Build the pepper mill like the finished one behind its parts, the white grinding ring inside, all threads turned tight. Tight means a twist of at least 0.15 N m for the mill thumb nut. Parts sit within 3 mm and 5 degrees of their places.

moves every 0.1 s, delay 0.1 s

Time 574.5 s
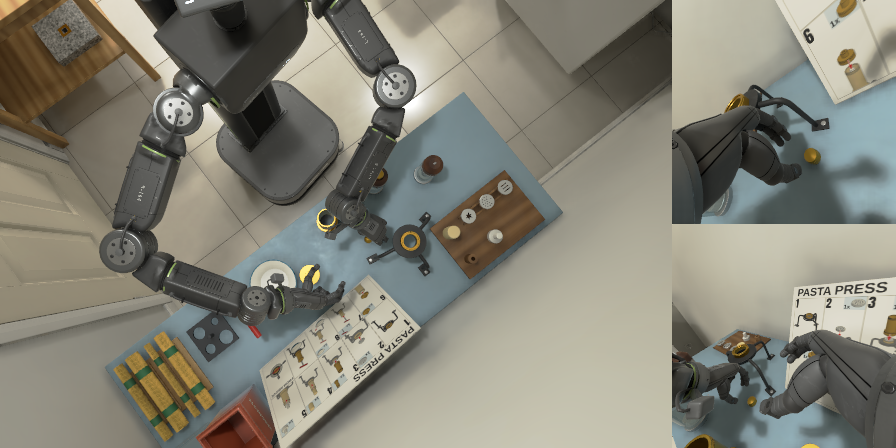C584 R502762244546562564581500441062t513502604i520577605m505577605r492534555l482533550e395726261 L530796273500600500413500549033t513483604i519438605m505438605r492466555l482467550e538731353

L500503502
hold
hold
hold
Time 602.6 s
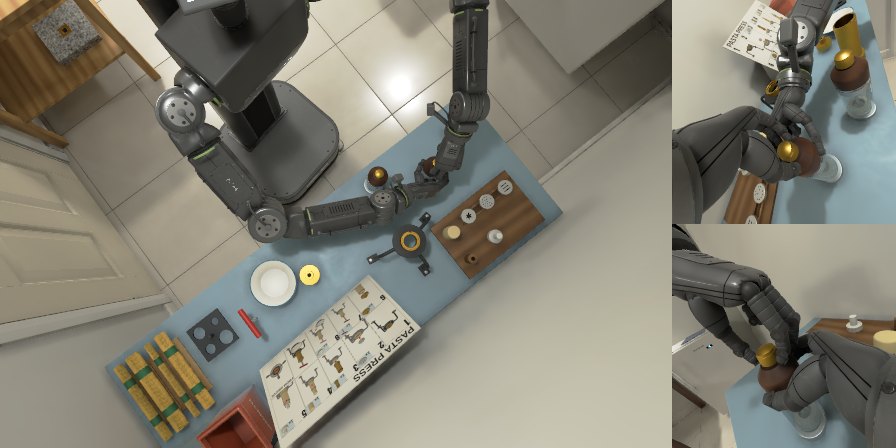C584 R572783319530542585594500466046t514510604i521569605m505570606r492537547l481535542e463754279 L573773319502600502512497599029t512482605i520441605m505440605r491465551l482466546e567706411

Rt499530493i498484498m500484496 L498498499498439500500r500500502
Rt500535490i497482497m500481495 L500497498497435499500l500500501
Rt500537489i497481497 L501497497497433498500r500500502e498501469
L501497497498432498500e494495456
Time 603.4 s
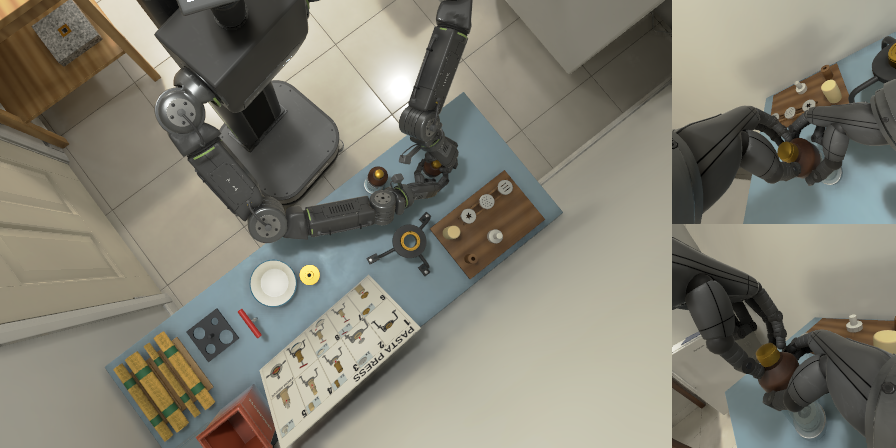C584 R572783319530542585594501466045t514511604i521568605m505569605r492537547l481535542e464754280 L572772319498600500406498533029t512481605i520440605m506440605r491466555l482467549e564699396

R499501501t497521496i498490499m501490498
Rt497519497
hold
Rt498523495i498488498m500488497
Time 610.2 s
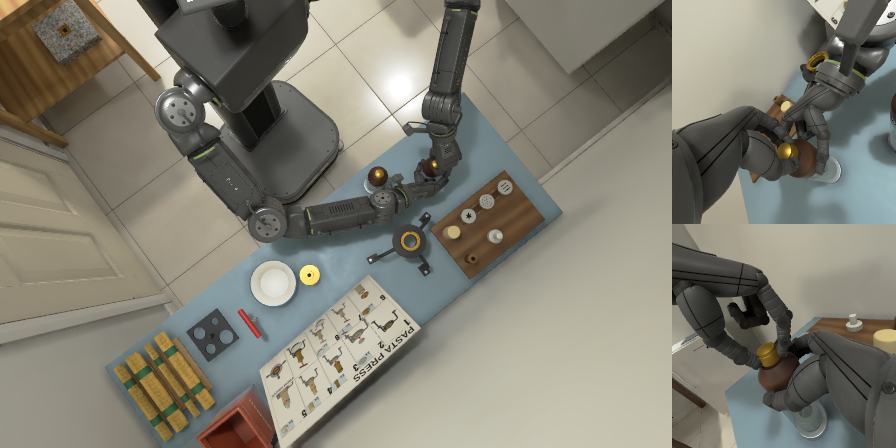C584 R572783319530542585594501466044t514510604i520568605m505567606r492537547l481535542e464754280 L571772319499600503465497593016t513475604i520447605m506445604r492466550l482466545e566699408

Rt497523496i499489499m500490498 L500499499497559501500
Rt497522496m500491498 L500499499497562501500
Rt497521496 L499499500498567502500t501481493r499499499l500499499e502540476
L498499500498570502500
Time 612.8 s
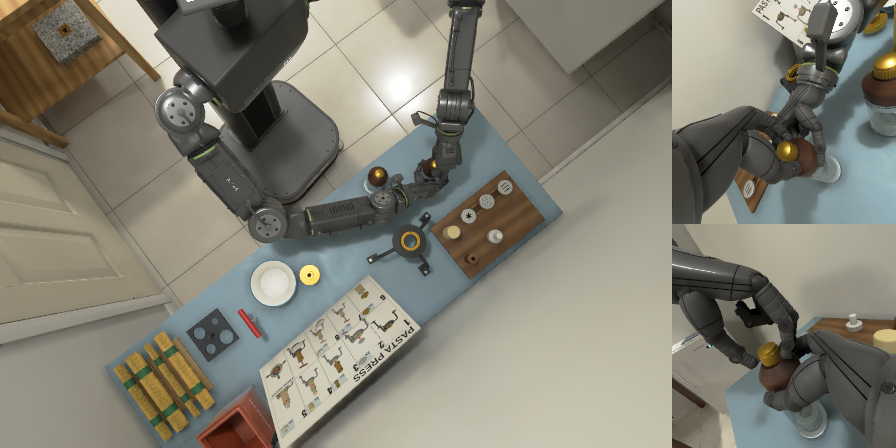C584 R572783319530542585594501466044t513511604i521568605m505567605r492537547l481535542e464753280 L571773319499600503478497597027t513480604i520440605m506440605r492466551l482466547e566701410

Rt497521496i498489499 L502497498498431498500r500500502e497502466
L501498498498430497500r500500502l500500501e493496454
L500498498499431497500l500500501e485483442
Rt498522495i499487498 L500498499499440497500r500500502e481476444
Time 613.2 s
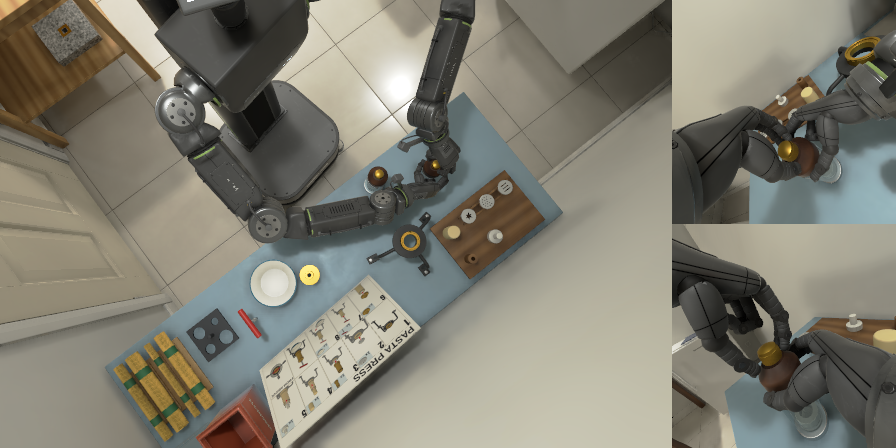C584 R572783319530542585594501466044t513511604i520568606m505568605r492537547l481535542e464753279 L572772318498600501419498559028t512481605i520440606m506440605r492466554l482467549e566701402

Rt498523495m501489497 L500497500500460498500r500500501
Rt498524495 L500497501500478498500
hold
Rt498523495
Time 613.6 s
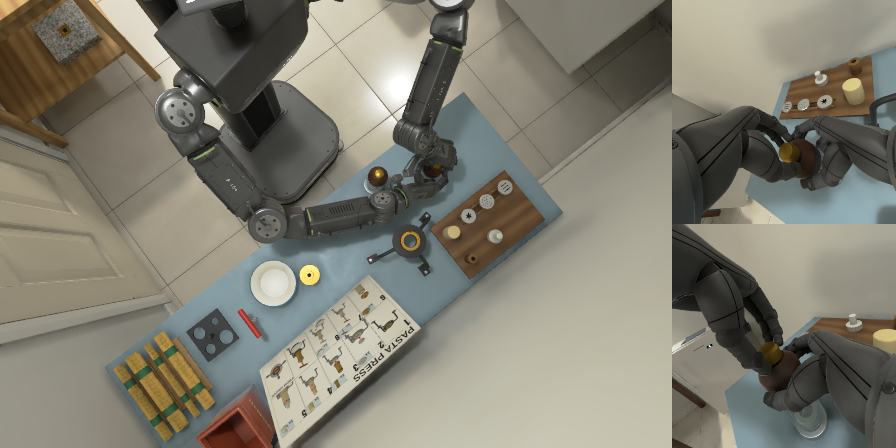C584 R572783319530542586594501466044t513511604i521568605m506567605r492537547l481535542e464753279 L572772318500600500401500511028t512481605i520440606m506440605r492466555l482467550e561696389

hold
hold
L499500499500501500500t500493500i500506500m500506500
R499500501 L498500499500502500500
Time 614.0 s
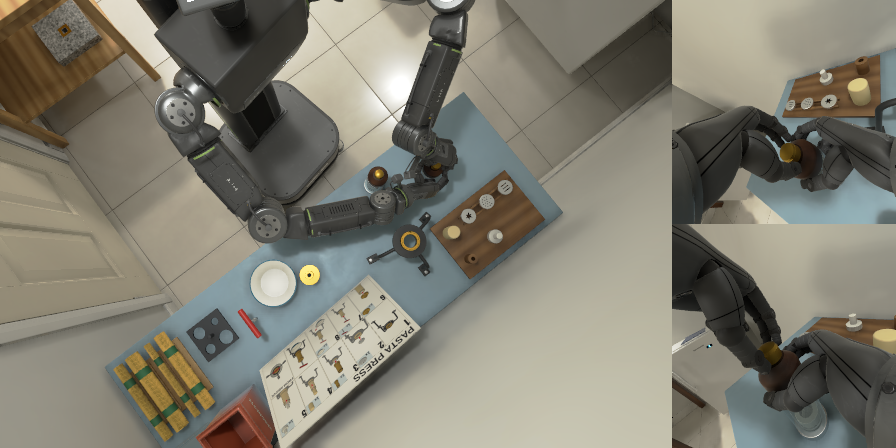C584 R572783319530542585594501466044t513511604i521568605m506567605r492537547l481535542e464753279 L572772318500600500400500508028t512481605i520440606m506440605r492466555l482467550e561695388

L498500499500504500500i500506500m500506500
Rt498522496i498488499m500490498 L499499500500506500500t501496498i500501499m500501499
L499499500500512500500t501489496i499504498m499504497r500500498l500500499
L499499500500520500500t502482493i499507497m499507496l501500498e503497513
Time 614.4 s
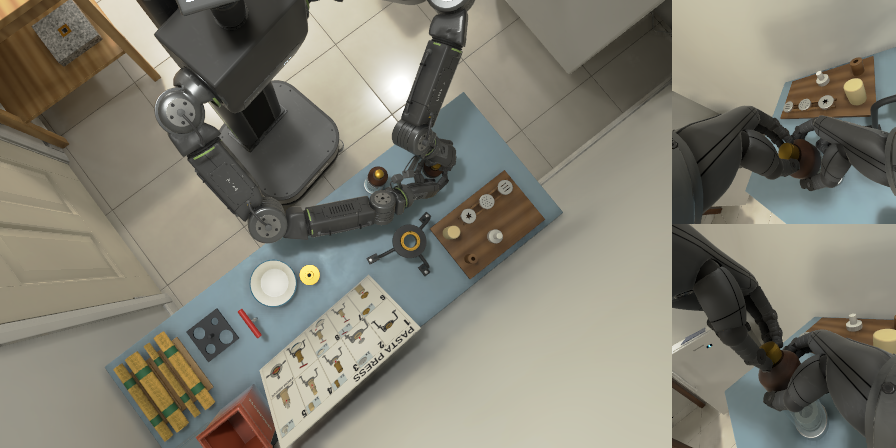C584 R572783319530542585594501466044t513511604i520568605m506568605r492537547l481535542e464753280 L572772318500600500401500513019t512477605i520446605m506445605r492466555l482467550e561695389

L499499500500534501500t502480493i499509497m499509496r500500497
L499499500500547501500t501480493l501500498e511507537
R499500501 L499499500500559500500t501480493i498509497m500510496r500500498l500500498
L499499501499565500500r500500498l500500498e512517548
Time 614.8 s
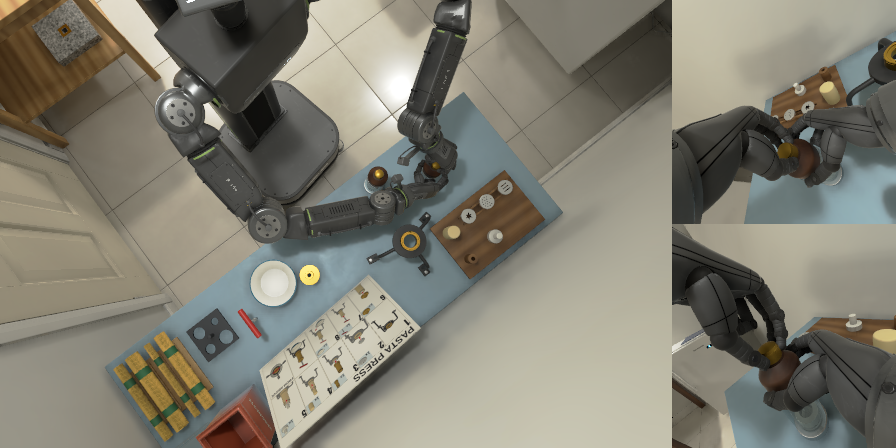C584 R572783319530542585594501466044t513511604i520569606m506568605r492537547l481535542e464753279 L572772318499600501412499548016t513475604i520447604m504445604r492467552l483467547e563695395

L498499501499566500500r500500498l500500498
L498499501499564500500e505512528
L499499500498561500500r500500498l500499498
L500499499498559500500
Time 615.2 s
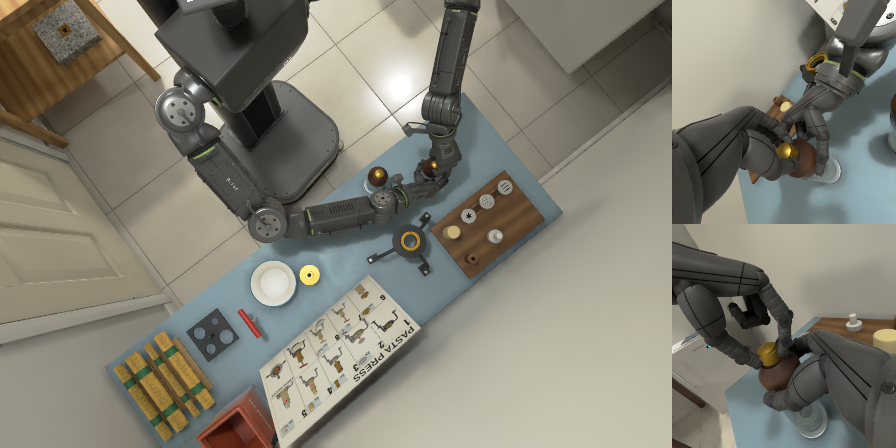C584 R572783319530542585594501466044t513511604i520568606m506567605r492537547l481535542e464753279 L571772318499600503465497594016t513475604i519447604m505445604r492467550l482467545e566699408

L500499499497559500500
L500498500498562501500t501480493r500499499l500499499e504539492
L498498500498567501500
L498498500498571502500
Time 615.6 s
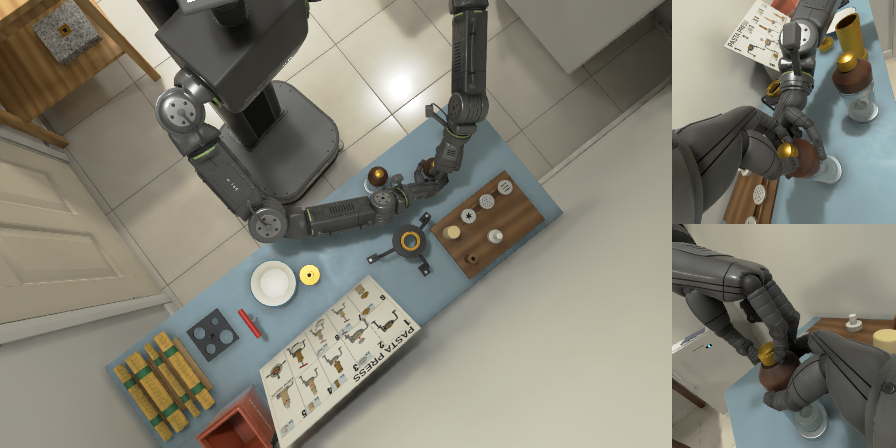C584 R572783319531542585594501466044t513511604i520568606m506567605r492537547l481535542e464754279 L572772318501600502528497596016t513475604i519447604m505446604r492466548l482466544e567708410

L497498499498568503500e493525453
L496498500498549503500t499480493m500509497r499499499
L496498500
hold
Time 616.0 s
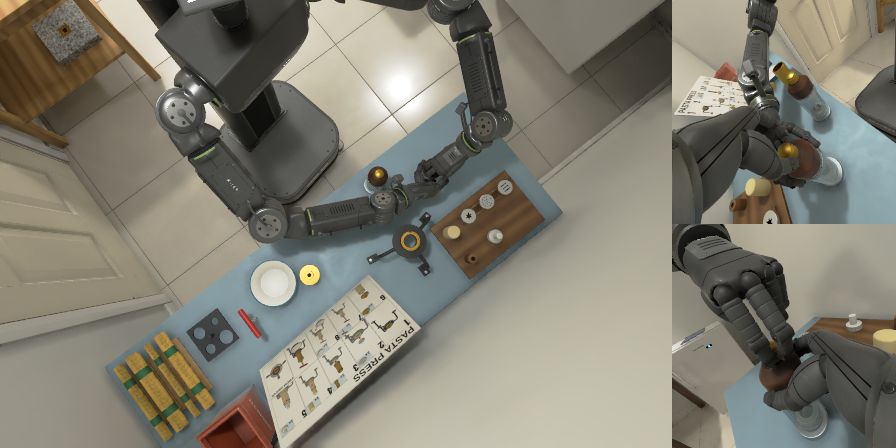C584 R572783319530542585594501466042t514512604i520567606m506567605r492537547l481535542e464753279 L572772318500600500580500560016t513475604i519447604m505445605r492465548l482465543e567716399

Rt498519496i500491498m499491498 L497498501500505500500
Rt498516497i500493499m499493499
Rt497514498i500495499m499495499
Rt497513498
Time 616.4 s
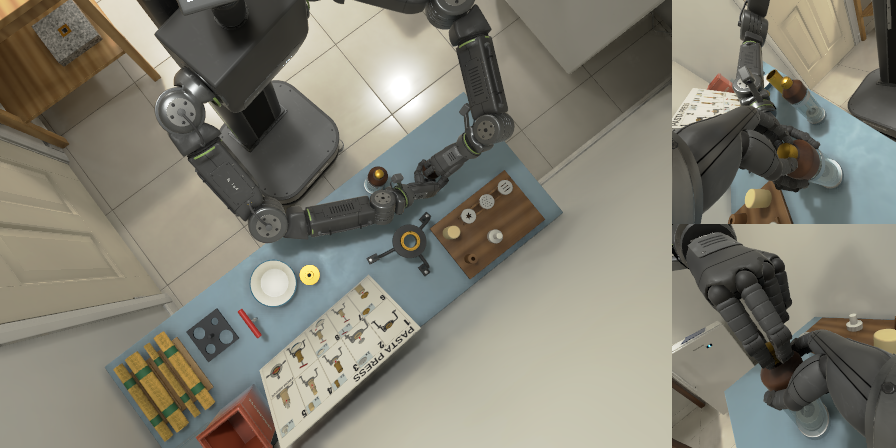C584 R572784319530542585594501466041t514512604i520566605m506567605r492537547l481535542e464753280 L571772318500600500584500554016t511475604i519447604m505445605r491465547l482465543e566717397

Rt497512498 Lt501486496i500506499m500507497r500499499
Rt498513498 L499499500500498500500t500496499i500502500m500502499r500499500
Rt498514498m500494499 L499499500500494500500t500501500i500499500m500499500r500501500
Rt498516498i499494500m500493499 L499499500500484500500t500501500i499498500m500499500r500501500
Rt498517497i499493499 L499499500500472500500t500501500i500498500m500498500
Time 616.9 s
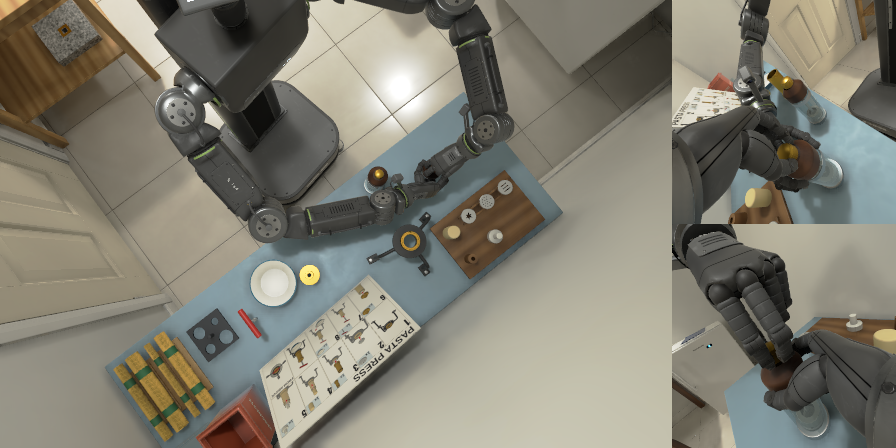C584 R572784319530542585594500466041t513512604i520566605m505567605r492537547l481535542e464753280 L572772318500600500583500555018t511476604i520447605m505444605r491465547l482465543e566717397

Rm499492498 L499500501500456500500t500502500i500497500m500498500e504487533
Rt498515497 L499500501500445500500t501503500i500496500m500497500
L498499500500439500500
L498498500499438500500m500498500
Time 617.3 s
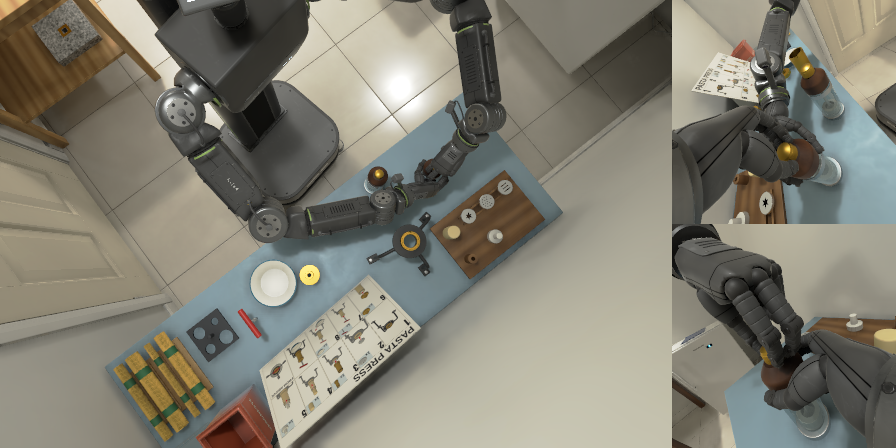C584 R572784319530542585594500466041t513513604i520567605m505567605r492537547l481535542e464753280 L572772318501600501555499584024t511479604i520443605m505441605r491465547l482465543e568714406

Rt498516497i500492499 L497498499498440501500r500500501
L496498500498444501500i500501500e495467499
R498500499 L496498500498444501500m500501500e497484494
L498498499498440500500i500502500e499498489
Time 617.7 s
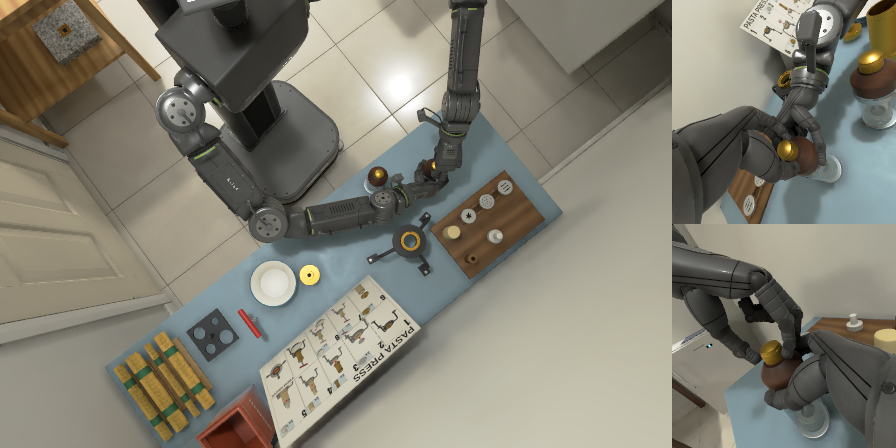C584 R572784319530542585594500466041t513513604i520566605m505567605r492537547l481535542e464754280 L572773318500600502492498600027t511480604i519441605m505439605r491466548l482465543e566702410

L501498498498435499500i500503499
L502498498498432498500m500503499
L502498498499431498500m500504499e493498455
L501498499499431498500m500501500e487489445
